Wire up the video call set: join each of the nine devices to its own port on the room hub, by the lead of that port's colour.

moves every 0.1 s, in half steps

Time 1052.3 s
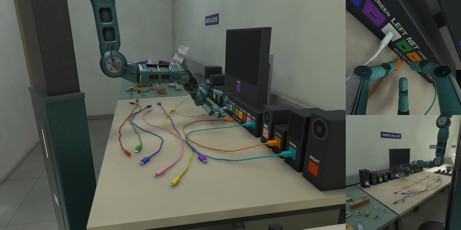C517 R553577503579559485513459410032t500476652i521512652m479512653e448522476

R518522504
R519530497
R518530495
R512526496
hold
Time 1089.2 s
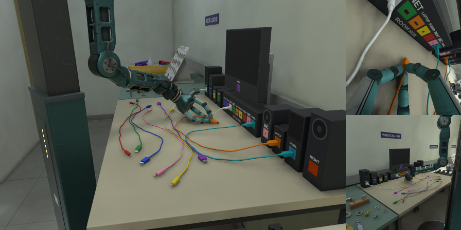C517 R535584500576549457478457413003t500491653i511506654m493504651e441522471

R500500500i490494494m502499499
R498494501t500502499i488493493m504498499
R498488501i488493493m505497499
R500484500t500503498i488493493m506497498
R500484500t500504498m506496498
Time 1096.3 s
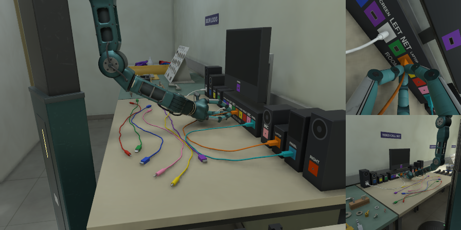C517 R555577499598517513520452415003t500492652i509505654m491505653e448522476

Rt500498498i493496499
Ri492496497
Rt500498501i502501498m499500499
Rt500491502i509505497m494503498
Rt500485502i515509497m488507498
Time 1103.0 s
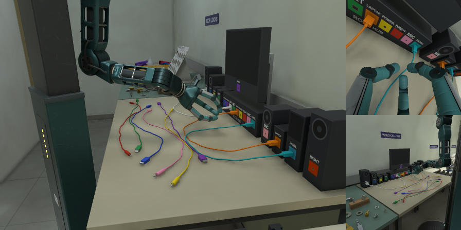C517 R538569470581557489498484401017t500483653i515509652m485508652e430521481

R484506441517524525500
R482506442515524526500
R483508444516524528500
R484506445516524528500
R484506445516524528500
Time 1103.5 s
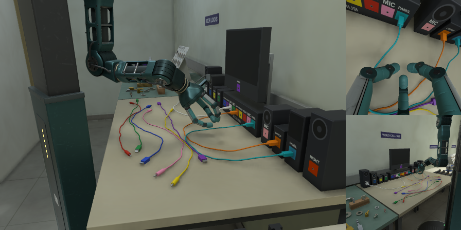C517 R533571455562577483479496402017t500483653i515509652m485508652e436522481

R481506445516524528500
R481506445514524529500
R481508445514524529500
R481510445516524528500
R481512445516524528500
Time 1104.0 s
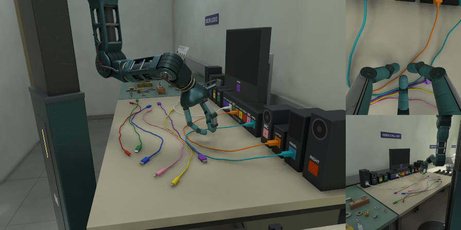C517 R528573441540590484460501408017t500483653i515509652m485508652e446522475

R481516445516524528500
R481518445516524528500
R481522445515524526500
R482522446514522527500
R483522453512520523500
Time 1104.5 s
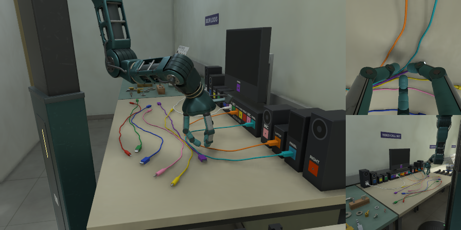C517 R521578426511599493440501420017t500483653i515509652m485508652e457521464

R485518461510518520500
R486514473507514514500
R490510480505508511500
R495506489503504505500
hold
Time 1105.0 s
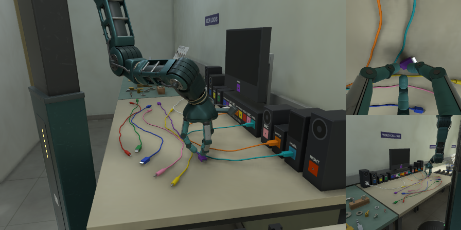C517 R519580420501600498433499426017t500483653i515509652m485508652e462519457

hold
hold
Rt500499500i506503500
hold
Ri506504500
Ri508504500
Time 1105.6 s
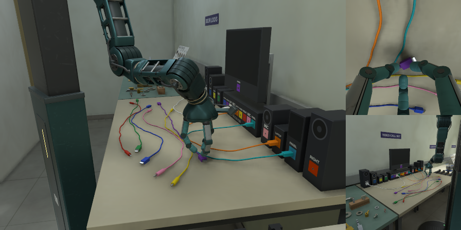C517 R519580420501600498433499426023t500482653i521512652m485508652e462519457

Ri508505501
Ri509505501
Ri509505501
Ri506504500
hold
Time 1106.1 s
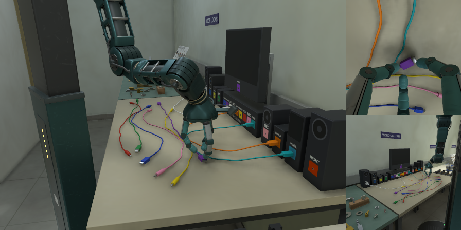C517 R519580420501600498433499426032t500482653i533519653m485508652e462519457

hold
hold
Rt500496500m494503501
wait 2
Rm498501500
hold
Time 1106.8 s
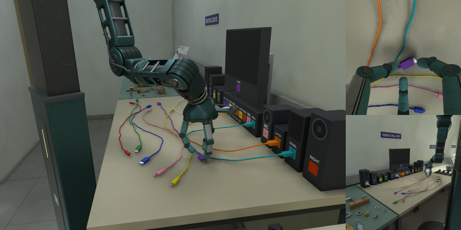C517 R519580420501600498433499426039t500478653i534519653m480512653e462519457

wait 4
R502504495497502499500
R504506489492504497500
R504508487489506496500
R506508486489506496500
R506508486489506496500
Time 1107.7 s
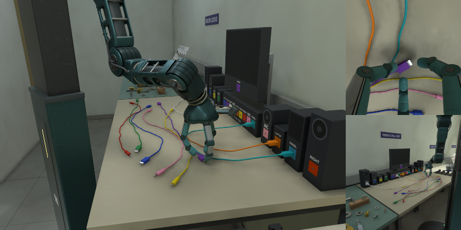C517 R520581417503600492430496429039t500478653i534519653m480512653e461519458

R506508486490504498500
R504510491493504499500
R503512496
R500514500
R499512503
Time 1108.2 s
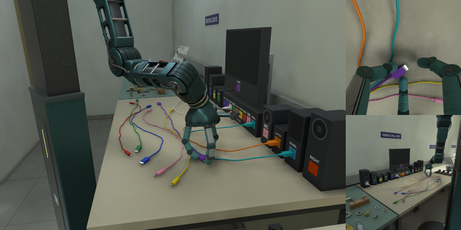C517 R521583415503599487428493431039t500478653i534519653m480512653e461519459

R498508510
R495504516
R493502521
R494502523
R493502521
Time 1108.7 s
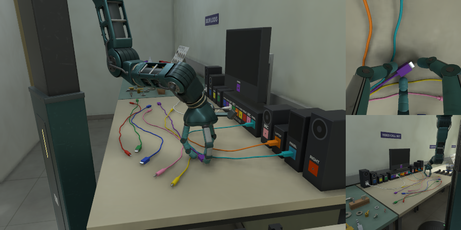C517 R519584419503599486428493431039t500478653i534519653m480512653e459520462

R494502519502500499500
R496502511513500503500
R501502502523500506500
R503504496518500504500
hold
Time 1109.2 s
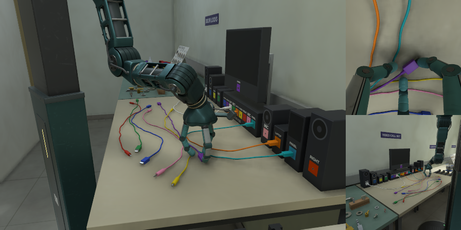C517 R519584422501600497428499431039t500478653i534520653m480512653e461519459

Ri499499500
hold
Ri498499499
Ri498499499
Ri498499499
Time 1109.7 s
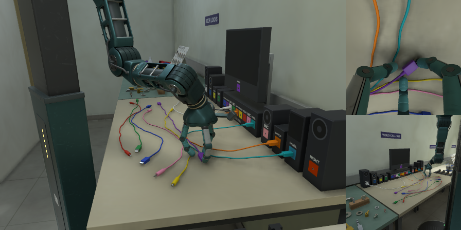C517 R519584422501600498428499431038t500479652i533519652m480512653e461519459

Ri499499500
Ri500500501
Ri502501502
Ri503502502
hold
